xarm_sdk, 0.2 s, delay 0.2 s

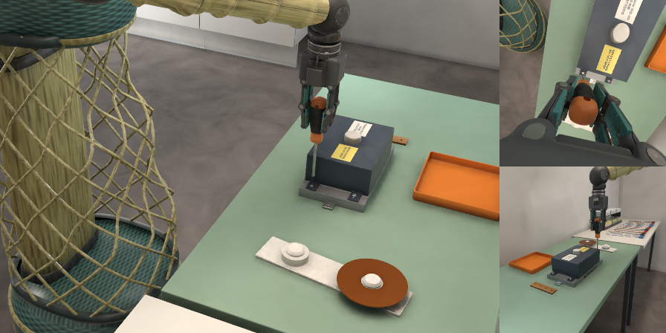R 736 -155 1019, 1 0 -100, 100 0 1, 30. Camera 1088 -1362 1701, -32 78 -54, 92 40 3
arm.set_servo_cartesian([735.8, -155.0, 1018.6, 179.7, 0.0, 90.0])
arm.set_gripper_position(230)

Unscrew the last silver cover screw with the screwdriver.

arm.set_servo_cartesian([735.8, -154.6, 1015.9, 179.6, 0.0, 90.1])
arm.set_gripper_position(161)
